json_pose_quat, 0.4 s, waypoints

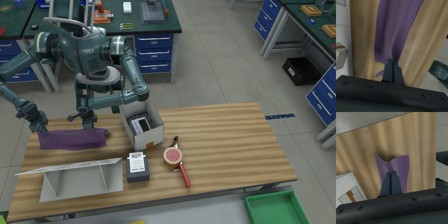R 451 -189 112, -1 -1 -100, -99 -14 1, 2. L 422 71 113, 0 0 -100, -99 -14 0, 2. Base. Camera 1103 461 1167, -61 4 -79, -1 100 5
{"right": {"position": [0.451, -0.189, 0.112], "rotation": [0.008, 0.756, -0.655, 0.001], "gripper": 0.002}, "left": {"position": [0.422, 0.071, 0.113], "rotation": [0.001, 0.754, -0.657, 0.001], "gripper": 0.002}, "base": [0.000, 0.000, 0.000]}

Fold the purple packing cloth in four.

{"right": {"position": [0.463, -0.188, 0.145], "rotation": [0.002, 0.762, -0.648, 0.007], "gripper": 0.000}, "left": {"position": [0.433, 0.072, 0.145], "rotation": [0.002, 0.764, -0.645, -0.001], "gripper": 0.001}}
